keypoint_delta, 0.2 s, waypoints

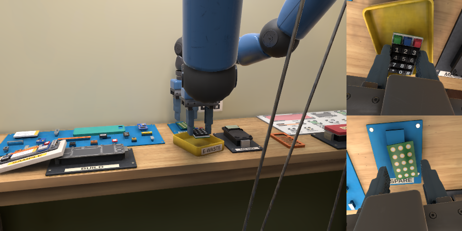R 41 292 1089, 0 100 1, 95 0 31, 50. L 72 287 907, 0 100 0, 98 0 21, 42. Base. Camera 340, 0 26 97, 100 1 0

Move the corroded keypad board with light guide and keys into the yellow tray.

R499508501 L501510501493501497502500499 B500501500
